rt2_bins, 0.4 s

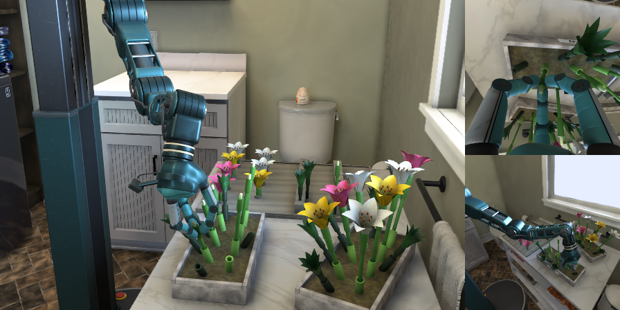R 361 -526 123, 22 13 -97, 44 87 22, 10, tips 0 -14 151, 12 7 151, -10 6 151. Base. Camera 528 -1429 585, -10 94 -32, 99 10 0

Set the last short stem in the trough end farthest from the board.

0 128 128 128 128 128 128 216 128 123 129 133 131 129 123 131 129 128 128 128
